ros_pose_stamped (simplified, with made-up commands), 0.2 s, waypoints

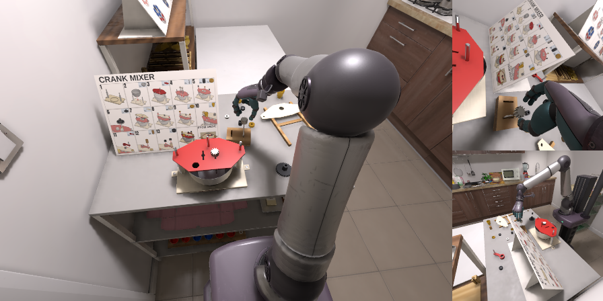R 568 11 140, 0 1 -100, 64 77 0, 36, tips 15 21 125, 24 72 125, 7 72 125, -10 40 66, -21 39 59. Base. Camera 17 145 634, 62 -7 -78, -11 -99 0
pose: {position: {x: 0.5677, y: 0.0106, z: 0.1405}, orientation: {x: -0.341, y: -0.940, z: -0.003, w: 0.002}}
gripper: {position: 0.0361}
thumb: {thumb_x: 0.0150, thumb_y: 0.0211, thumb_z: 0.1246}
index: {index_x: 0.0236, index_y: 0.0721, index_z: 0.1252}
middle: {middle_x: 0.0067, middle_y: 0.0724, middle_z: 0.1253}
ring: {ring_x: -0.0098, ring_y: 0.0399, ring_z: 0.0660}
little: {little_x: -0.0210, little_y: 0.0395, little_z: 0.0593}
base: {forward: 0.0000, left: 0.0000, turn_left: 0.000}

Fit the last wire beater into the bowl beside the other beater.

pose: {position: {x: 0.5679, y: 0.0131, z: 0.1222}, orientation: {x: -0.338, y: -0.941, z: -0.004, w: 0.002}}
gripper: {position: 0.0360}
thumb: {thumb_x: 0.0151, thumb_y: 0.0211, thumb_z: 0.1246}
ring: {ring_x: -0.0099, ring_y: 0.0398, ring_z: 0.0659}
little: {little_x: -0.0217, little_y: 0.0394, little_z: 0.0588}
base: {forward: -0.0002, left: -0.0002, turn_left: -0.001}
